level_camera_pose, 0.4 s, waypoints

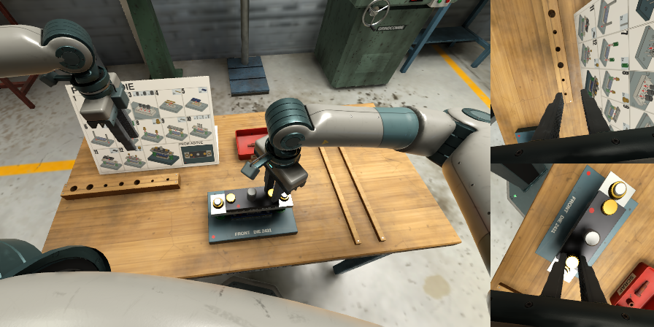R 73 540 268, 0 100 0, -52 0 86, 23. L -312 474 394, 0 100 0, -12 0 99, 34. Base. Head 12 56. Camera 682, 0 83 56, 100 0 0
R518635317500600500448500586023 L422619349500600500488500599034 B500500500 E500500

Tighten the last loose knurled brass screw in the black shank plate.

R518635317500600500450500587038
